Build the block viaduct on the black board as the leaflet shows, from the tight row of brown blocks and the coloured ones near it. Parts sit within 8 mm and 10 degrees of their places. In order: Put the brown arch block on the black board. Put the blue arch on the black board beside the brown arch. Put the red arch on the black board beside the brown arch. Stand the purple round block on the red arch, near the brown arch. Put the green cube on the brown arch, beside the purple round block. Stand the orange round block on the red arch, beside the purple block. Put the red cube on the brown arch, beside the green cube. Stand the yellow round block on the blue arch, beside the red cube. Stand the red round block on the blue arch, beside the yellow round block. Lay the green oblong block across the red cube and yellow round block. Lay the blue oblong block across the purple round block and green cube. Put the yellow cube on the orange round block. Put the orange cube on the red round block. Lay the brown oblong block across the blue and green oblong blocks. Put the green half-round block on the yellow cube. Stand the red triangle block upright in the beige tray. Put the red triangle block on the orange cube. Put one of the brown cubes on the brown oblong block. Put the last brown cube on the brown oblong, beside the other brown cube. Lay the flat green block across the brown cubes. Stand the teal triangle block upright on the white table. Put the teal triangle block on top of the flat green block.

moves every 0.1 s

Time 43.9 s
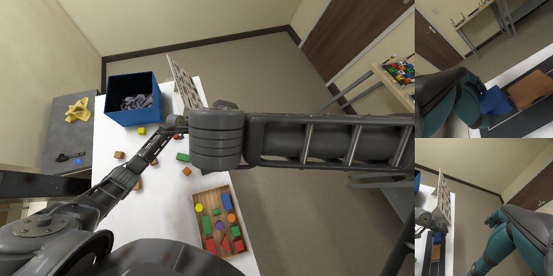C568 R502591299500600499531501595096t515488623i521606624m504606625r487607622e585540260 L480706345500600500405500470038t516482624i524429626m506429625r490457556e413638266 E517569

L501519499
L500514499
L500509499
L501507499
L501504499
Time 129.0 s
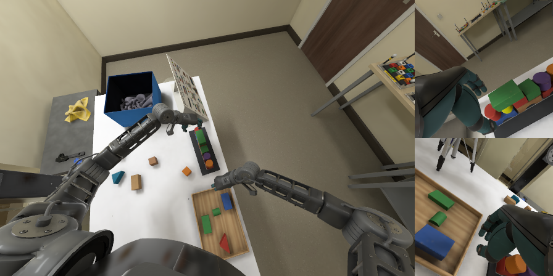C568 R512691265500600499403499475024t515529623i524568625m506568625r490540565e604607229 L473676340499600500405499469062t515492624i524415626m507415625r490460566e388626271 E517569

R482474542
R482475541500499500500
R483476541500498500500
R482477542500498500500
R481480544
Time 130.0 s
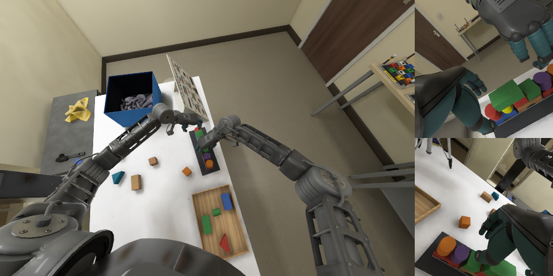C568 R494676309500600498405499470032t515523624i524570625m506571625r490540566e576604258 L473676340499600500405499469062t515492624i524415626m507415625r490460566e388626271 E517569

R497505509
R500502503
hold
hold
R503504490t500494500i500507500m500506500
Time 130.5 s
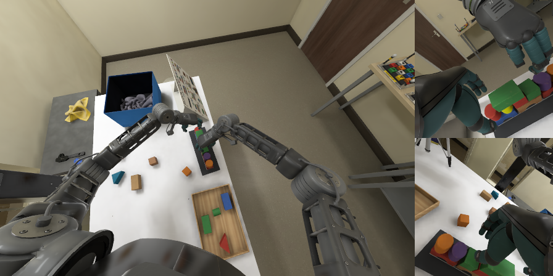C568 R493677310500600498405499470032t515523624i524570625m506571625r490540566e573604259 L473676340499600500405499469062t515492624i524415626m507415625r490460566e388626271 E517569

R508508480t500490500i500510500m500510500
R515513467501501500500
R518516458501502500500
R520518453e534503474
R520518453500501500500
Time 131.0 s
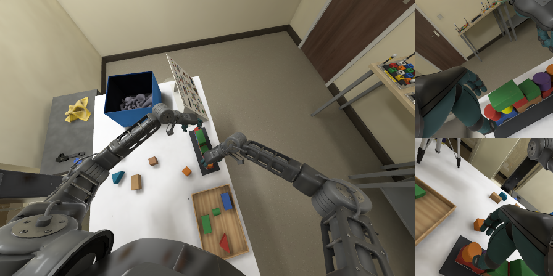C568 R502685289500600499404500472052t515513624i524580625m506580625r490540566e588607249 L473676340499600500405499469062t515492624i524415626m507415625r490460566e388626271 E517569

R520518453500502500500
R520519452
R520519451500501500500
R520518453500501500500
R520518453500502500500
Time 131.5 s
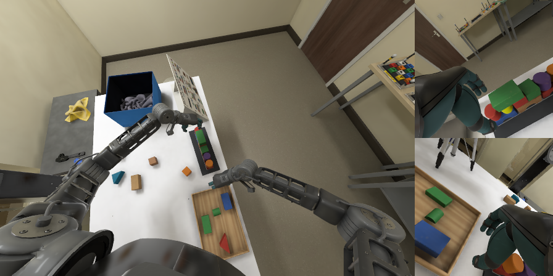C568 R512695263500600500403500475052t515513624i524580625m506580625r490540566e602608231 L473677340499600500405499469062t515492624i524415626m507415625r490460566e388626271 E517569

R520518453
R519518456500501499500
R517517461500501499500e513497476
R511516473500501500500e507499484
R506515484e501502491
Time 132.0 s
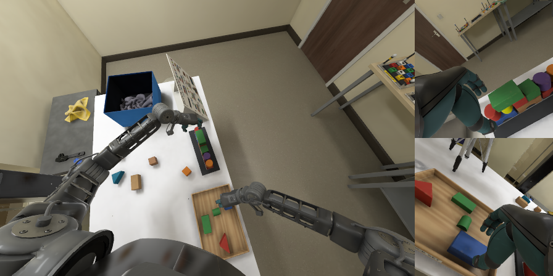C568 R521703243500600500403500477052t515513624i524580625m506580625r490540566e610607216 L473676340499600500405499469062t515492624i524415626m507415625r490460566e388626271 E517569

R502510494
hold
R500500500
hold
R501501500
R500507501
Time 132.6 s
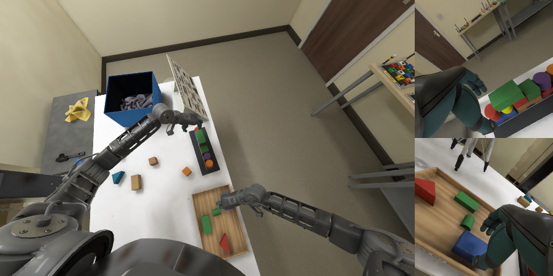C568 R521706242500600500403500477052t515513624i524580625m506580625r490540566e610608216 L473677340499600500405499469062t515492624i524415626m507415625r490460566e388626271 E517569

R500514500499500500500
R499516500
R500514501499500500500
R500508500
R500503500
